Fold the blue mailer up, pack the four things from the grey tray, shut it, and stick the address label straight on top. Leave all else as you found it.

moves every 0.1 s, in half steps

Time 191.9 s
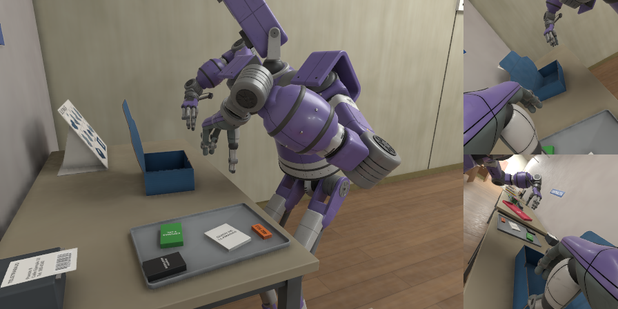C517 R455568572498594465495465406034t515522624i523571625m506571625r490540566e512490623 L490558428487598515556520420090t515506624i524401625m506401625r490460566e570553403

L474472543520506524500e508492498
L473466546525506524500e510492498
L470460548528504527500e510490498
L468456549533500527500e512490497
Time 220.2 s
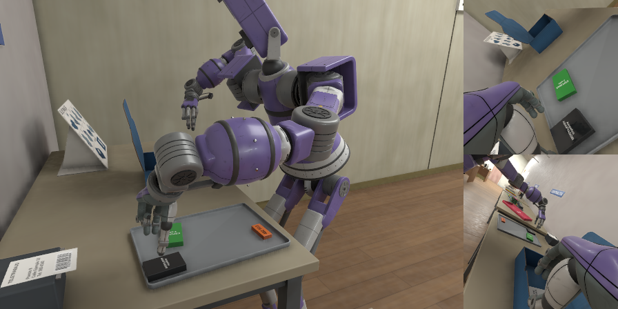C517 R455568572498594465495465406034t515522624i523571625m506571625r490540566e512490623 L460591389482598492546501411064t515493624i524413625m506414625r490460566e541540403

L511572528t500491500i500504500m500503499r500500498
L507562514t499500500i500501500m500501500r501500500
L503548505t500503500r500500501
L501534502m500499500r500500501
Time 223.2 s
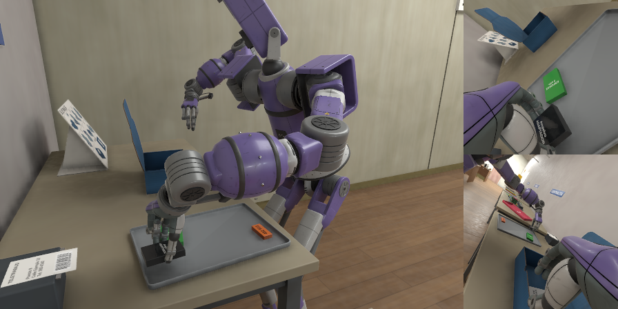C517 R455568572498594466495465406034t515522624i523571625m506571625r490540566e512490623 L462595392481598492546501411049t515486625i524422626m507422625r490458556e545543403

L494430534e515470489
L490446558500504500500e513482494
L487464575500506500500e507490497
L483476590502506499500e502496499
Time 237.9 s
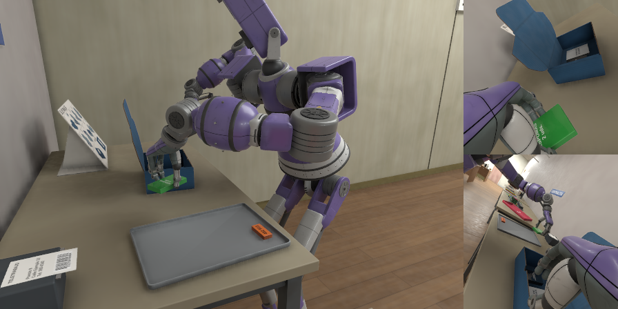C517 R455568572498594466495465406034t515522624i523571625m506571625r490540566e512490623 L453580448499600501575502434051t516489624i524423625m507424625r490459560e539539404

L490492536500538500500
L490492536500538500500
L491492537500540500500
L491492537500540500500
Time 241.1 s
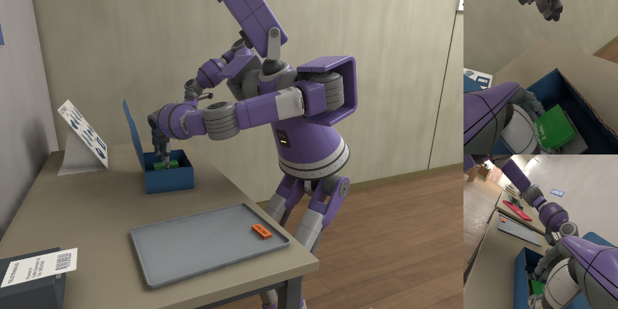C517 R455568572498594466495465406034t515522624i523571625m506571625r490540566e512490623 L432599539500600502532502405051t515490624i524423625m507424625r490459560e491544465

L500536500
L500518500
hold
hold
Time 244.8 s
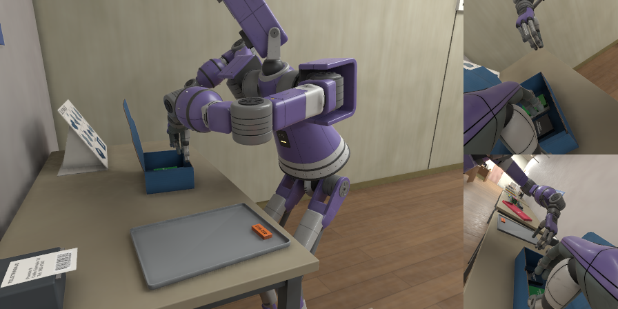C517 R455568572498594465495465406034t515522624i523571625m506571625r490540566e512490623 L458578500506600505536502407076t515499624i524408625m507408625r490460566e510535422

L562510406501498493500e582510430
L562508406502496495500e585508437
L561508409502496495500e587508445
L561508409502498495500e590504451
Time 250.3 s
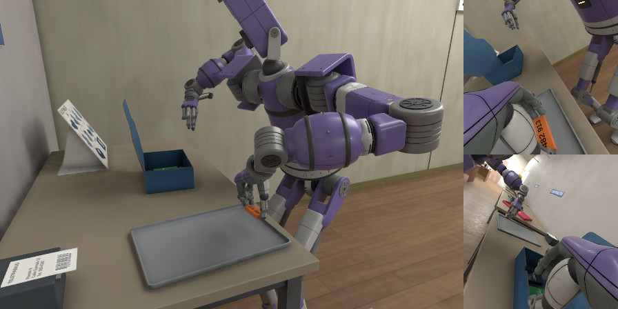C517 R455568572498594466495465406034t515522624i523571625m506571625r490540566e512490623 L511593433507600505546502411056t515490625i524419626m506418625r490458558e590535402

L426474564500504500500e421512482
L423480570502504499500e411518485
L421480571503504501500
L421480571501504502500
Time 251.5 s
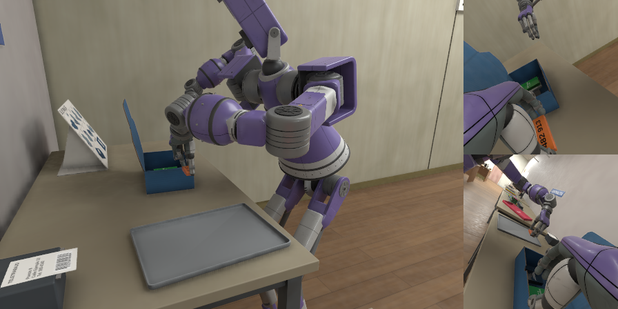C517 R455568572498594466495466406034t515522624i523571625m506571625r490540566e512490623 L464581475509599505538502408056t515490625i524419626m506418625r490458558e528538409

L434486585499504503500e412486557
L440490588501504502500e422488559
L446494592
L448494596501504502500
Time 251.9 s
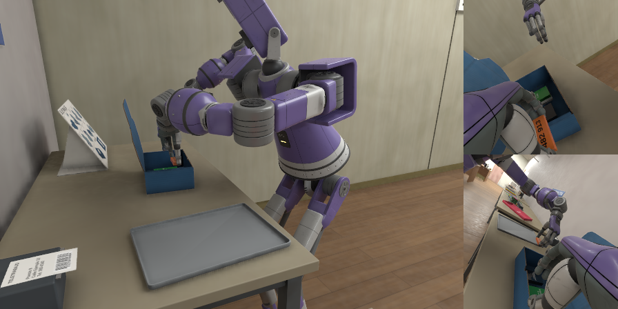C517 R455568572498594466495466406034t515522624i523571625m506571625r490540566e512490623 L450578496509599505535501407056t515490625i524419626m506418625r490458558e511536422

L446492596501504502500
L444492597501504502500e437488585
L446494596501504502500e439470591
L459496573e458472571
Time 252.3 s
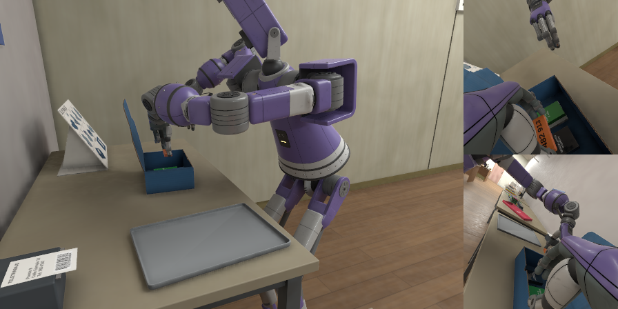C517 R455568572498594466495466406034t515522624i523571625m506571625r490540566e512490623 L439577516509600505532502405056t515490625i524419626m506418625r490458558e497533439

L480498536
hold
L501500497500500500500
hold
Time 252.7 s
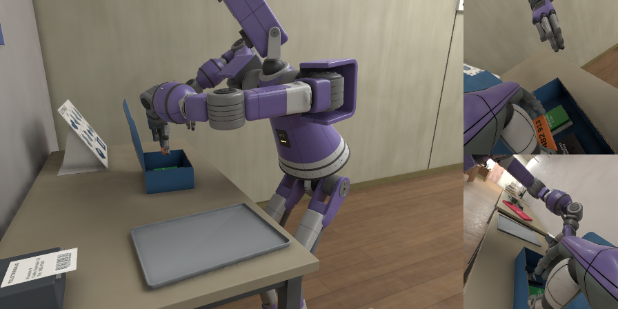C517 R455568572498594466495466406034t515522624i523571625m506571625r490540566e512490623 L438577518509600505532502405056t515490625i524419626m506418625r490458558e495531444

L500500500
L499518498
L499550498
L500576500
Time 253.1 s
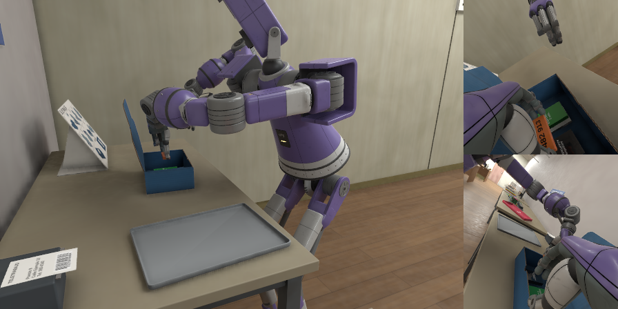C517 R455568572498594465495465406034t515522624i523571625m506571625r490540566e512490623 L438581518509600505532502405056t515490625i524419626m506418625r490458558e495534444

L500582500
L500576500e505536506
L502564499
L500552500
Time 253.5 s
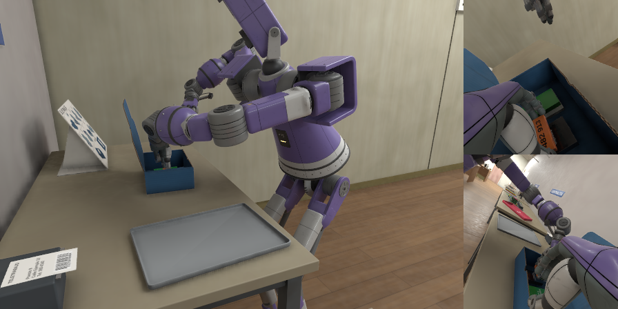C517 R455568572498594466495465406034t515522624i523571625m506571625r490540566e512490623 L438598518509600505532502405056t515490625i524419626m506418625r490458558e496542446

L500536500t499492499r500499499
L501522502
hold
L500502500
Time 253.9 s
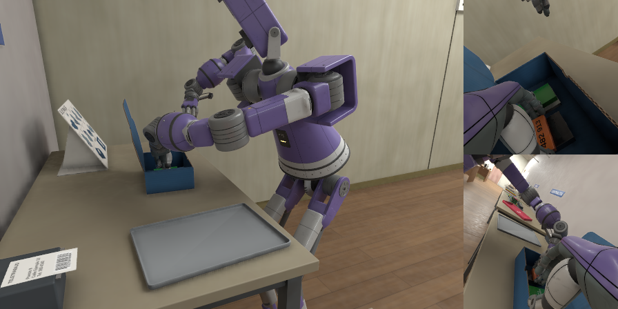C517 R455568572498594466495465406034t515522624i523571625m506571625r490540566e512490623 L438602518509600505532502405056t513490624i524419626m506418625r490457557e497546447

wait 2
Lt501496500i500502500m500501500
Lt501500500i500501500m500501500
Lt500501500i500499500m500499500
Lt500502500i500498500m500498500
Li500497500m500497500
Lt500503500i500497500m500497500
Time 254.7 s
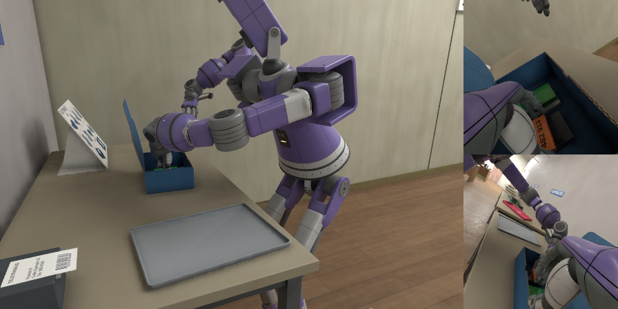C517 R455568572498594465495465406034t515522624i523571625m506571625r490540566e512490623 L438602518508600505532502405061t514492624i524416626m506416625r490457557e497546447

Lt500505500i500494500m500495500r500501503
Lt501504500r500502506
Lm500497500r500502507
hold
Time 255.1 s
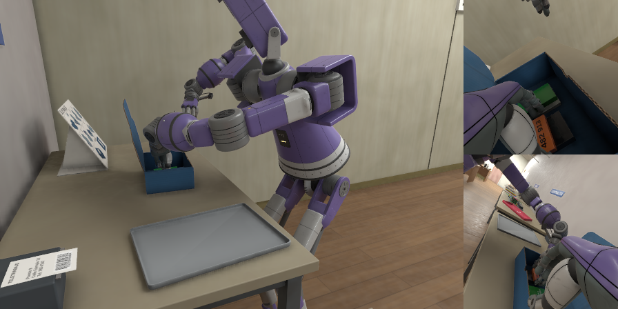C517 R455568572498594465495465406034t515522624i523571625m506571625r490540566e512490623 L438602518508600505532502405070t514496624i524411626m506411625r490459561e497546447

Lr500501503
hold
Lr500500501
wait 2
L500468500t500494500i500505500m500506500
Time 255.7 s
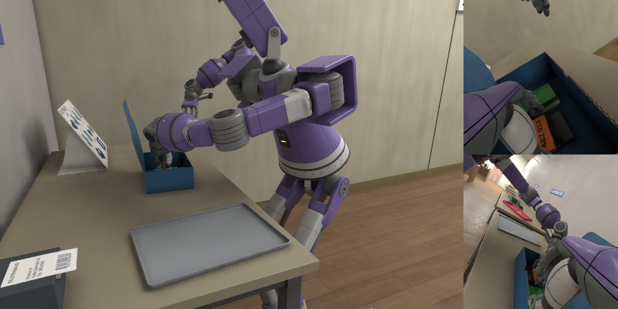C517 R455568572498594465495465406034t515522624i523571625m506571625r490540566e512490623 L438602518508600505532502405071t515496624i524411626m506411625r490460566e497546447

L500438500t500488500i500510500m500511500
L499414498t500488500i500511500m500512500
L501410497t500499500i500502500m500503500e495446485
L509410482500498500500t501492499i499503499m500504499r500500499e503440470
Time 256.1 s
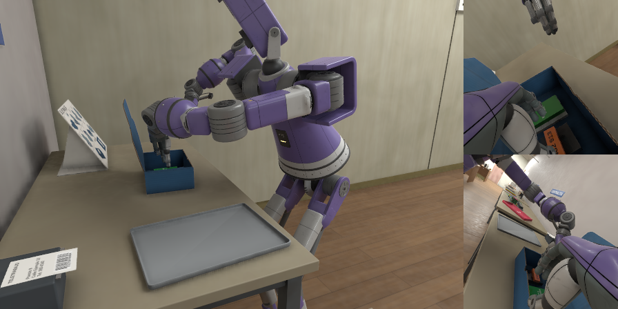C517 R455568572498594466495465406034t515522624i523571625m506571625r490540566e512490623 L438587518508600505532502405049t515486624i524421626m506422625r490460566e496537444

L519422465498492501500t500499500i500503500m500503500r500500501e514452456
L527436445498482501500t500496500i500505500m500504500r500500501e533460434
L535456430500474500500t500495500i500503500r499500500e546466420
L543468418501470502500t501482497i499508499m500508498r500500497e562468411
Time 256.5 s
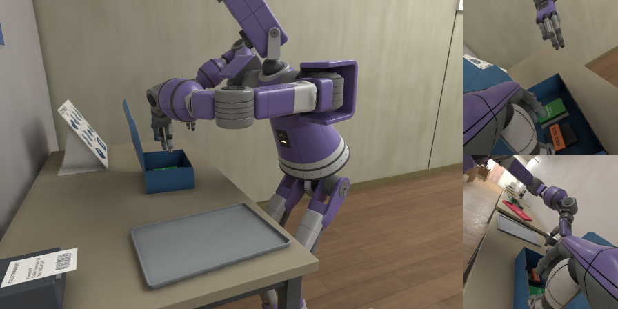C517 R455568572498594465495465406034t515522624i523571625m506571625r490540566e512490623 L443573508507600505543501410041t515481624i524425625m506425625r490460566e502528432

L547474409499468503500t500499500i500501500m500501500r500500499
L550478405498466501500m500498501r500500501
L550478405498468501500
L549476403498468501500r500500501e592472432
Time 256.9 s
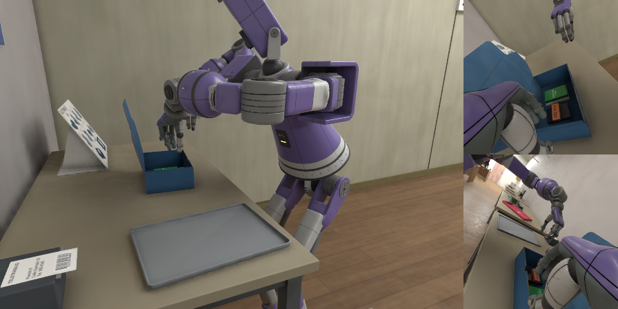C517 R455568572498594465495465406034t515522624i523571625m506571625r490540566e512490623 L452569491504600505560502420037t515478624i524426625m506426625r490460566e518523414

L551476403498468501500
L549476403498468501500
L549476403498468501500
L549476403498468501500e601482465
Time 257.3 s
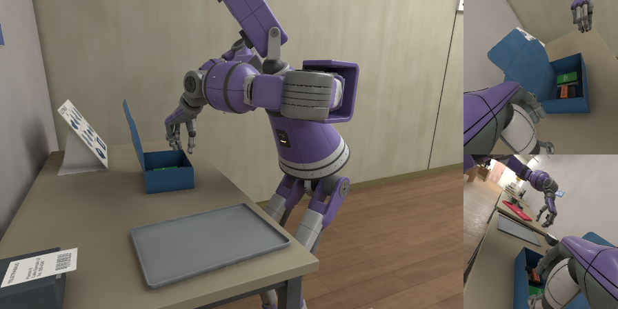C517 R455568572498594465495465406034t515522624i523571625m506571625r490540566e512490623 L462564471501600505577503436039t515480624i524426625m506425626r490460566e539519403

L550478405498468501500
L550476405498468501500
L550478405498468501500
L548476406498468501500
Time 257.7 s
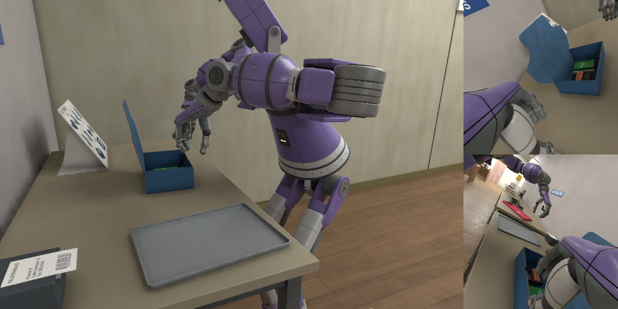C517 R455568572498594465495465406034t515522624i523571625m506571625r490540566e512490623 L474558449498600504591503459039t515480624i524426625m506425626r490460566e560517398

L548476406498468501500
L549476408498468501500
L548476406496468502500
L550476405496468502500
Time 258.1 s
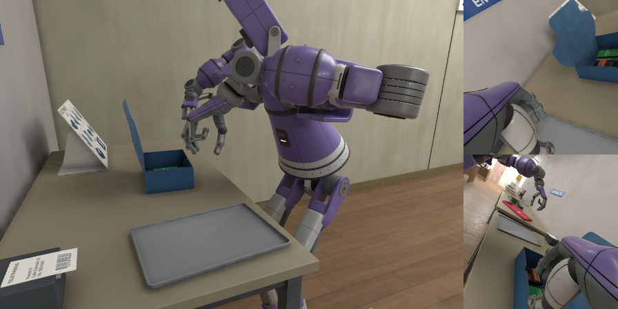C517 R455568572498594465495465406034t515522624i523571625m506571625r490540566e512490623 L484553429496600502598504481039t515480624i524426625m506425626r490460566e579518399

L547478409498468501500
L530486442500480500500
L509496478
L499500498497500499500
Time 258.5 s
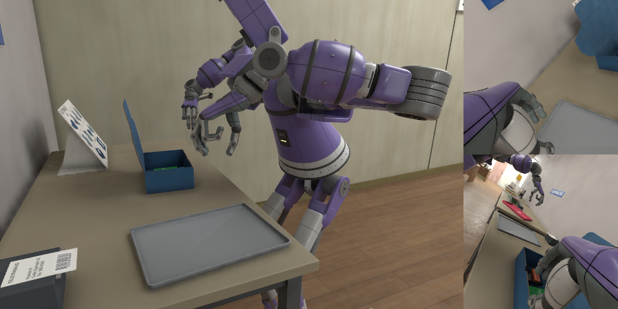C517 R455568572498594465495465406034t515522624i523571625m506571625r490540566e512490623 L490550417495600501600505495040t515480624i524426625m506425626r490460566e589519401

hold
hold
B499500499
B494496493
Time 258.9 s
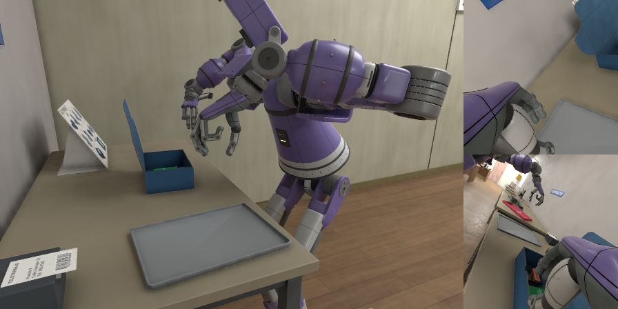C517 R455568572498594466495465406034t515522624i523571625m506571625r490540566e512490623 L490550417495600500600505495040t515480624i524426625m506425626r490460566e588519401

B483490482
B470484469
B459478457
B450474447
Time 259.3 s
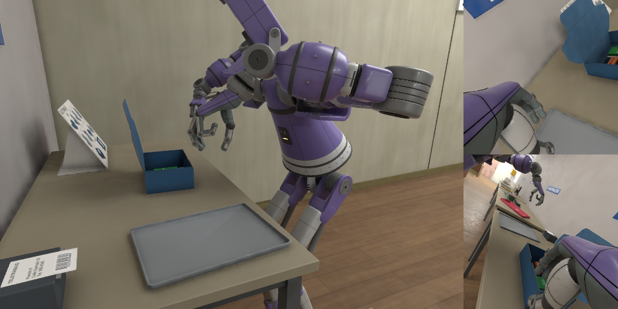C517 R464568590496594466488466407034t515522624i523571625m506571625r490540566e525490637 L487550433495600501599505487040t515480624i524426625m506425626r490460566e583519410

B444472441
B442471439
B443471440
B447473444
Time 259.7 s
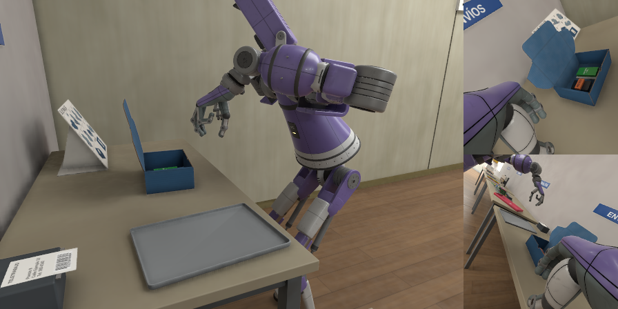C517 R488568628490594467472465410034t515522624i523571625m506571625r490540566e556490663 L484550469495600501595505471040t515480624i524426625m506425626r490460566e575519429

B455477452
B465481462
B478488476
B490495489
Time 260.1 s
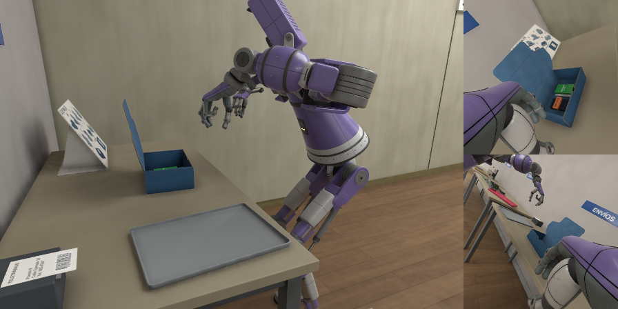C517 R509568650486594468462465414034t515522624i523571625m506571625r490540566e579490678 L486550493495600501591505460040t515480624i524426625m506425626r490460566e572519443

hold
hold
hold
hold
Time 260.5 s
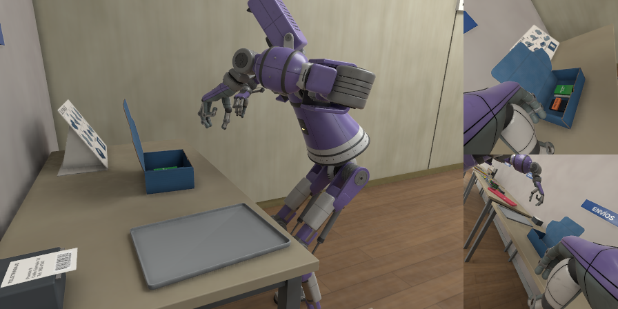C517 R509568650486594468462465414034t515522624i523571625m506571625r490540566e580490678 L486550493496600502591505460040t515480624i524426625m506425626r490460566e572519443

hold
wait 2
Lt500501500i500499500m500501499
Lt500507502i499492502m499508497
Lt500518502i496480502m499525479
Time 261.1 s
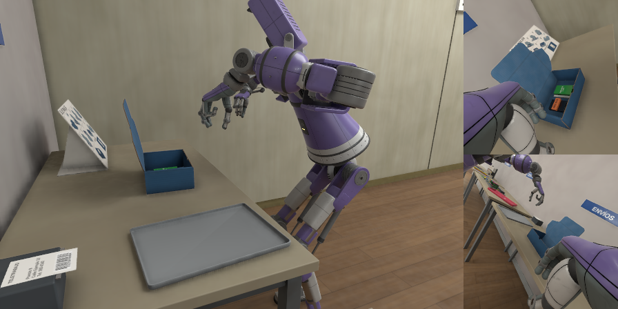C517 R509568650486594468462465414034t515522624i523571625m506571625r490540566e580490678 L486550493496600502591505460042t515482625i523423626m506428624r490460566e572519443

Lt500525500i494478500m499527464
Lt500524497i494479496m499518459
Lm500505475
Lm501502490
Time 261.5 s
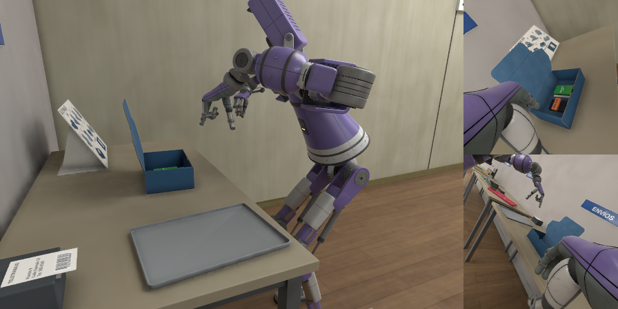C517 R509568650486594468462465414034t515522624i523571625m506571625r490540566e580490678 L486550493496600502591505460069t515510624i517396624m505455580r490460566e572519443

Li498498499m501501494
hold
Li499500500
R494500496499500503500
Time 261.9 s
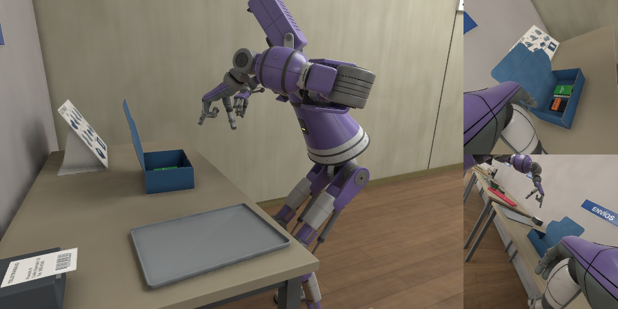C517 R509568650486594468462465414034t515522624i523571625m506571625r490540566e580490678 L486550493496600502591505460072t515512623i515394624m506456574r490460566e572519443

R484498490496498506500
R471496481492496511500e483514515
R458494473490496516500e475518518
R445492464488494521500e469524524
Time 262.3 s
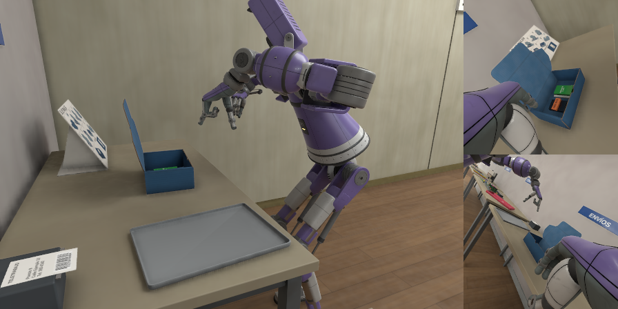C517 R503567647480591464466459415034t515522624i523571625m506571625r490540566e577493680 L486550493495600502591505460072t515513623i515394624m506456574r490460566e572519443

R437488455485494525500e462534527
R429484448482494528500e454538529
R422480438479494530500e443544529
R416472429476494534500e436550528
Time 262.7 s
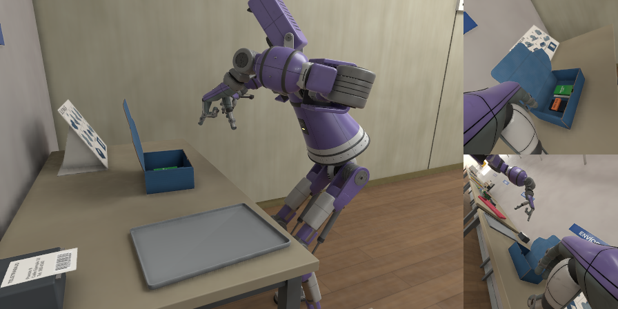C517 R488564636466581452479444420034t515522624i523571625m506571625r490540566e568500686 L486550493496600502591505460072t515513623i515394624m506456574r490460566e572519443

R410464419474496534500e426556526
R409460410474498534500e420560523
R412454404473498533500e412560515
R414448394473498531500e401560507
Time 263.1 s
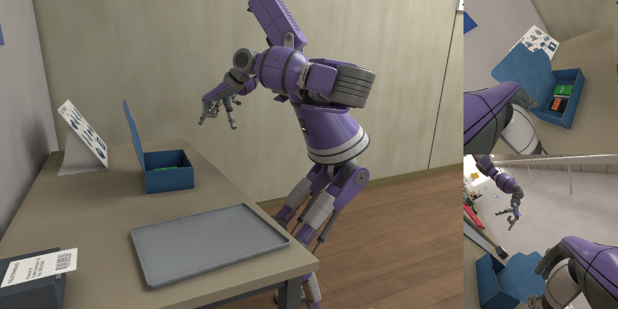C517 R471556620452564439495429430034t515522624i523571625m506571625r490540566e551512691 L486550493495600502591505460072t515513623i515394624m506456574r490460566e572519443

R420444387473498526500e394560497
R426442382475500523500e389558486
R429442379478504519500
R424452381488510512500
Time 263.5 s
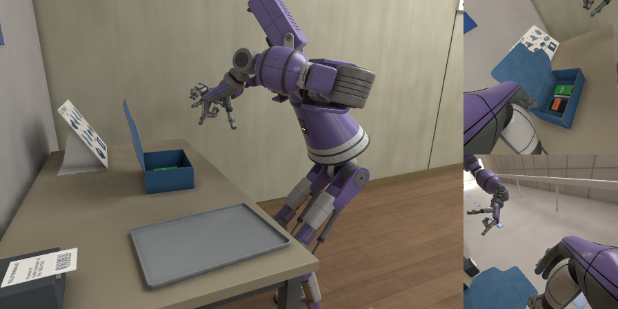C517 R453543593443540429510417445034t515522624i523571625m506571625r490540566e529523688 L486550493495600502591505460072t515513623i515394624m506456574r490460566e572519443

R412472394504518500500
R409502426520522486500
R418530462534524477500
R431546491542522471500
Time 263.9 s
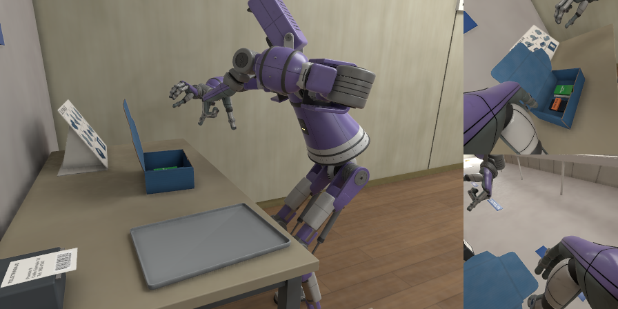C517 R435542576437552442496424435034t515522624i523571625m506571625r490540566e509530679 L486550493496600502591505460072t515513623i515394624m506456574r490460566e572519443

R450554511542516467500e467500478
R466554523541510465500e474494482
R485552525540502463500e476496483
R502544523540496463500e475498481
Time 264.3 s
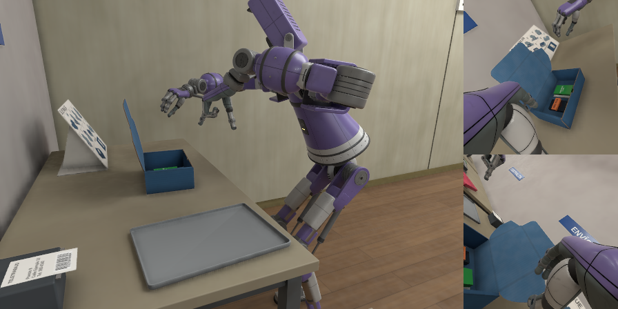C517 R428555580450579466476449417034t515522624i523571625m506571625r490540566e503529675 L486550493496600502591505460072t515513623i515394624m506456574r490460566e572519443

R517536521536492465500
R526528518531488468500
R535520519527482467500
R540510514521480470500
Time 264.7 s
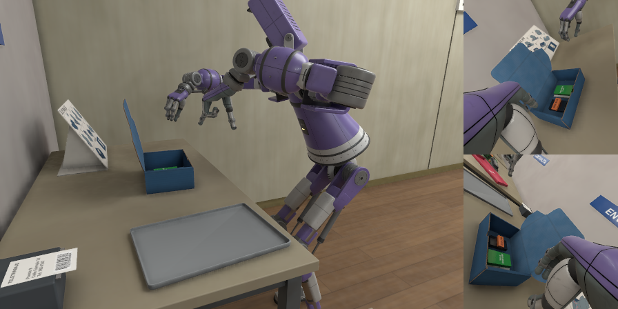C517 R434561585473595482475475406034t515522624i523571625m506571625r490540566e499529672 L486550493496600502591505460072t515513623i515394624m506456574r490460566e572519443

R540504514520478473500
R536500511516480477500
R534496511513480481500
R531494510510482484500
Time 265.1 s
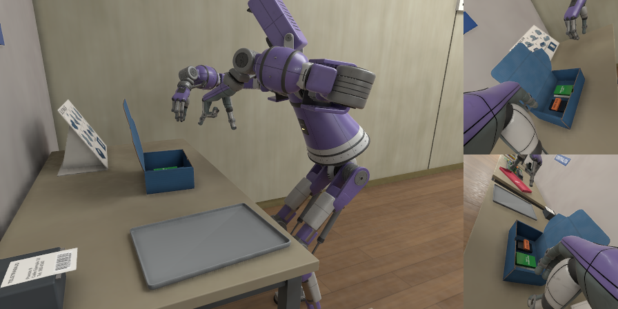C517 R443562588492599491486490401034t515522624i523571625m506571625r490540566e497528669 L486550493496600502591505460072t515513623i515394624m506456574r490460566e572519443

R526494508507484488500
R518494505505490491500
R511496504504494494500
R505498502
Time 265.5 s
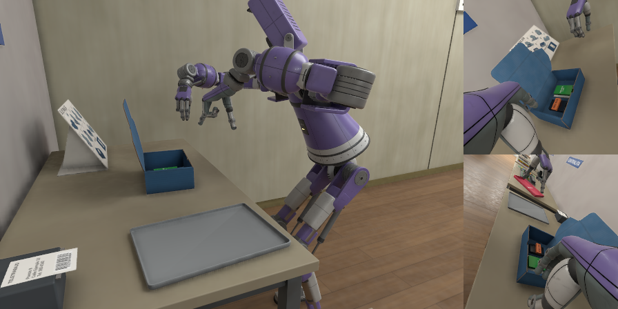C517 R447560589499600495494495400034t515522624i523571625m506571625r490540566e496527668 L486550493496600502591505460072t515513623i515394624m506456574r490460566e572519443

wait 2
Ri501501500
Rt500496501i500507502m500495497
Rt499485502i497518503m499483485
Rt500474500i496526500m499473466
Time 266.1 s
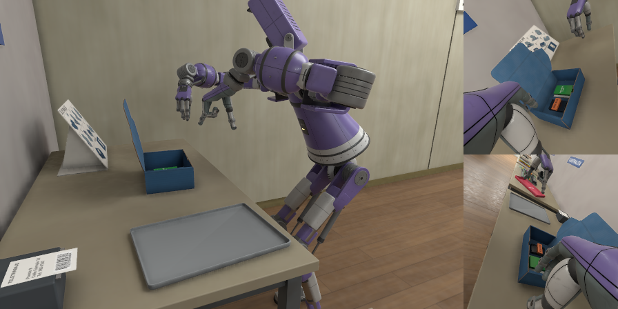C517 R447560589499600495494495400040t515517626i523580628m506563620r490540566e496527668 L486550493496600502591505460072t515513623i515394624m506456574r490460566e572519443

Rt500472498i493524497m500481463
Rt501480497i494516496m501492468
Rt500490498m501498486
Rm500499494
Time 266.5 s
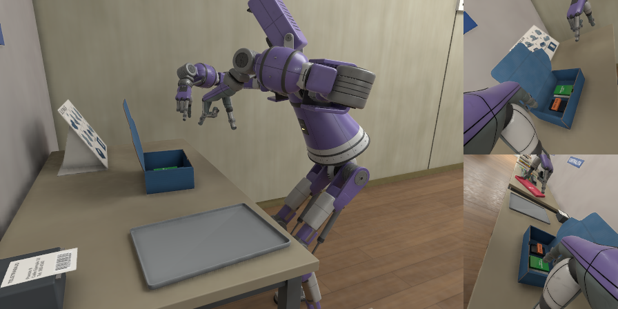C517 R447560589499600495494495400071t515488623i516605624m506544578r490540566e496527668 L486550493496600502591505460072t515513623i515394624m506456574r490460566e572519443

Rm500500497
R499504498500498500500t500504501i500497501 L491496504500498500500t500497501i500503501
R489514490499494503500t500510501i500491501 L458482513501492502500t500491502i500508502
R479524479498490505500t500514501i500489501 L423466525501484506500t500489501i500511501
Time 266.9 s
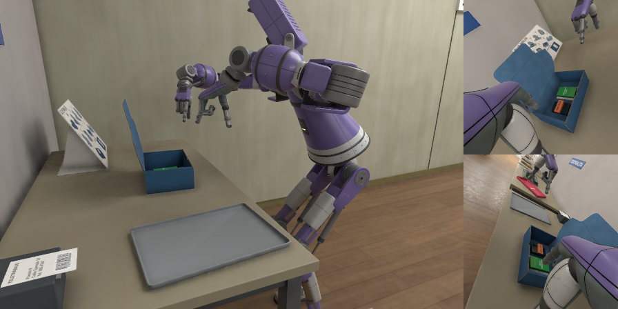C517 R446562588498600494497494400060t515495624i515598625m506544575r490540566e495527667 L480548495495600502593506463063t515506625i515401625m506456574r490460566e568518443

R473530475498488505500t500513500i500488500 L406458531501480506500t500489500i500512500
R473530475498488505500t500512500i500487500 L407458533501480506500t500490500i500511500
R478528473498488505500t500513500i500487500 L409456532500480509500t500489500i500512500e414468534
R483528468499488507500t500514500i500487500 L408456530500480509500t500487500i500513500
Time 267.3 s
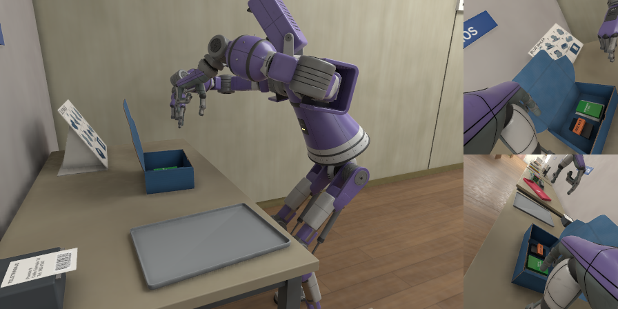C517 R441568582495600493506493400036t515512624i515582625m506544575r490540566e490530662 L461539501489599501597511477041t515492625i515417625m506456574r490460566e549513449

R484528466499488507500t500512500i500488500 L406458531502480508500t500489500i500512500
R484528466498490505500t500501500i500497500 L406460531501480506500t500490500i500507500
R487524464498490505500t501511498i501488498m500500497r500500498 L405458532500480509500t500491500i500505500
R492524464499488507500t500501500i500497500m500500499r500500501 L407458533500480509500t500499500i500504500e432470561
